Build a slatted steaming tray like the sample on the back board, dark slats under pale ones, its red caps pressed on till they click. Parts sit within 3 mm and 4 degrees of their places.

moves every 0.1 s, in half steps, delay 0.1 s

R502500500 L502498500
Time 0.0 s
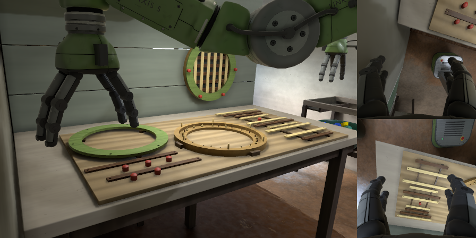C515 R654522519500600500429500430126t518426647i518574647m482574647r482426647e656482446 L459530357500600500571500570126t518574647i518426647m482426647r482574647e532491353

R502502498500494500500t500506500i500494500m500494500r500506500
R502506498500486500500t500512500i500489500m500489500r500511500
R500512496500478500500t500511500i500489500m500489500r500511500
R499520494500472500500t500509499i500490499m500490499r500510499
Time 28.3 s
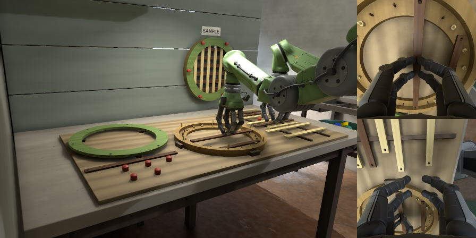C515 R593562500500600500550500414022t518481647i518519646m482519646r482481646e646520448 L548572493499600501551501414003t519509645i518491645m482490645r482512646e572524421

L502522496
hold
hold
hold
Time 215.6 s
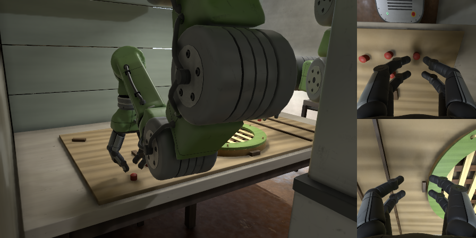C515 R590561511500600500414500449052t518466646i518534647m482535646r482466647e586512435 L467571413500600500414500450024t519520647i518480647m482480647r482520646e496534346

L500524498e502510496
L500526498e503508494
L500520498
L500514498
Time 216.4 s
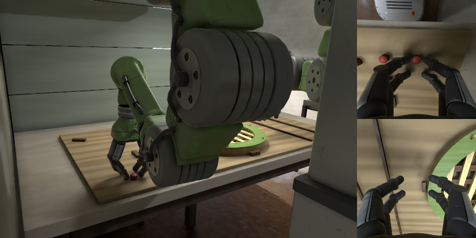C515 R590561511500600500414500449052t518466646i518534647m482535646r482466647e586512435 L467577413500600500414500450024t519520647i518480647m482480647r482520646e496537346

Lt500494500i500505500m500505500r500495500
hold
Lt500494500i500505500m500505500
Lt500494500i500506500m500505500r500495500
Lt500500499i500501500m500505500r500495500
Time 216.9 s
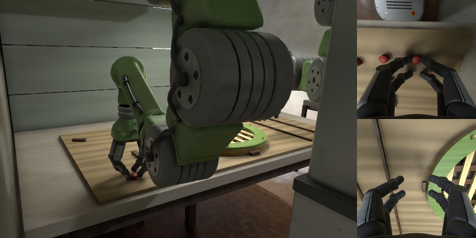C515 R590561511500600500414500449052t518466646i518534647m482535646r482466647e586512435 L467577413500600500414500450015t519515647i518483647m482485647r482515646e496537346

L500500498t500500499m500505500r500495500
Lm500505500r500495500
Lm500505500r500495500
Lm500505500r500495500
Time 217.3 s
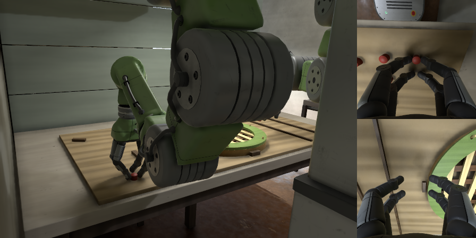C515 R590561511500600500414500449052t518466646i518534647m482535646r482466647e586512435 L467577413500600500414500450016t519515647i518483647m482491647r482509647e496537346

Li500504498m500502499r500499499
Lt500495498i500509497m500506497r500495497
Lt500494498i500509497r500494497
L500490498m500506497
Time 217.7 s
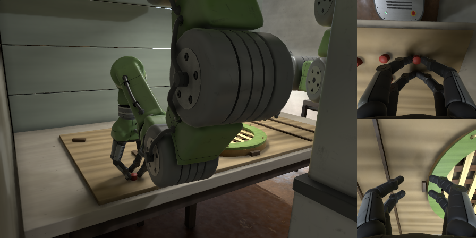C515 R590561511500600500414500449052t518466646i518534647m482535646r482466647e586512435 L467577413500600500414500450014t519515647i518485647m482494646r482507646e496537346

L500474498t500494498
L506454501i500508497m500506497r500494497
L515438508t500494498i500509497
L537438522m500506497
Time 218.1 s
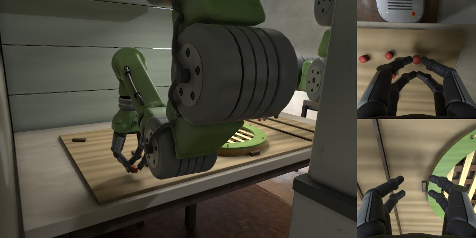C515 R590561511500600500414500449052t518466646i518534647m482535646r482466647e586512435 L468568414500600500414500450013t519515646i518485647m482494646r482506645e496531347

L563454537m500507497r500493497
L584474550t500493497
L591490558i500510497m500508497r500492497
L596496559t500492497i500512496m500509496r500491496
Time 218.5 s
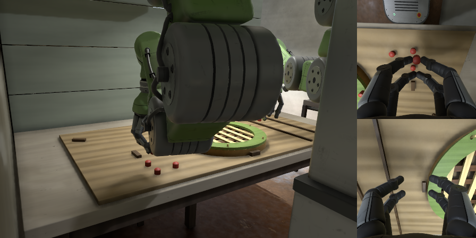C515 R590561511500600500414500449052t518466646i518534647m482535646r482466647e586512435 L482562423499600500414499450013t519514646i518485647m482494646r482506645e496527351

L596500559t500491497i500513495m500510495r500490495
L595500557i500514495m500511495r500489495
L595498557
L596498559t500491496
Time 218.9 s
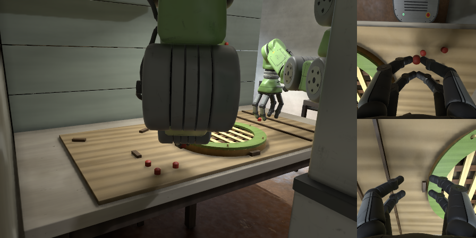C515 R590561511500600500414500449052t518466646i518534647m482535646r482466647e585512435 L502562436499600499414499450012t519514646i518485647m482494646r482506645e498527363

L598500559
L596500559
L596498559
L587498554
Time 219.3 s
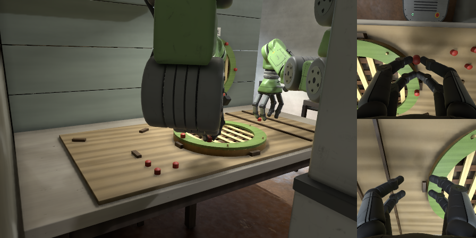C515 R590561511500600500414500449052t518466646i518534647m482535646r482466647e585512435 L522562449499600499414499450012t519514646i518485647m482494646r482506645e505526377

L572500544
L548502529
L522506514
L504506504
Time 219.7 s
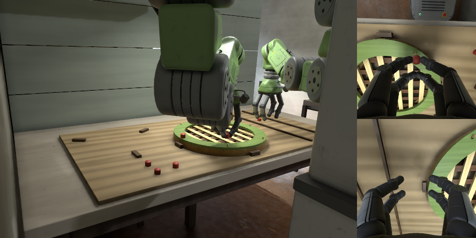C515 R590561511500600500414500449052t518466646i518534647m482535646r482466647e585512435 L536562458499600499414499450012t519514646i518485647m482494646r482506645e513525389

Le496466486
hold
L498500498502500500500
L500500498
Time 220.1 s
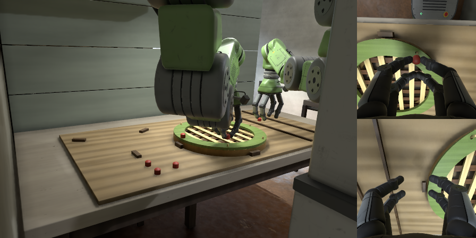C515 R590561511500600500414500449052t518466646i518534647m482535646r482466647e585512435 L536563458500600500414500450012t519514646i518485647m482494646r482506645e514526389

hold
hold
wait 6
L499500492
L501502488
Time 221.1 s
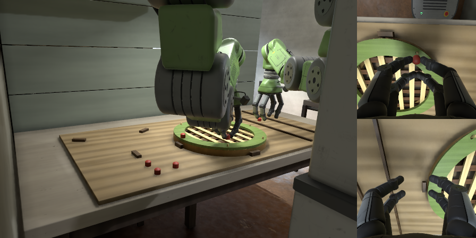C515 R590561511500600500414500449052t518466646i518534647m482535646r482466647e585512435 L536563458500600500414500450012t519514646i518485647m482494646r482506645e514527389

L501506488
Re500502502 L501508492e499498494
L499510494
L500508496
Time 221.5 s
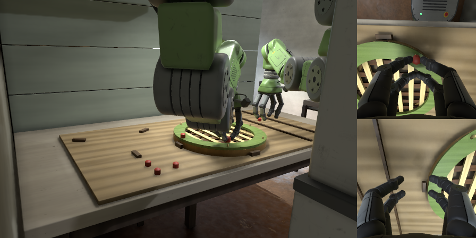C515 R590561511500600500414500450052t518466646i518534647m482535646r482466647e585512435 L537565457500600500414500450012t519514646i518485647m482494646r482506645e513528387

L500508498
L500506498
L500506496
L498504496
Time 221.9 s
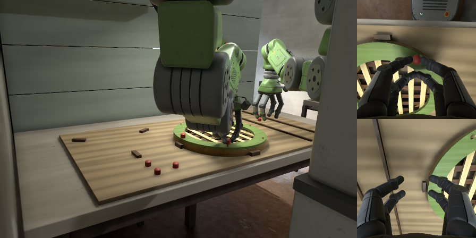C515 R590561511500600500414500449052t518466646i518534647m482535646r482466647e585512435 L537567457500600500414500450012t519514646i518485647m482494646r482506645e513528387

L498502498
hold
L500500498
hold
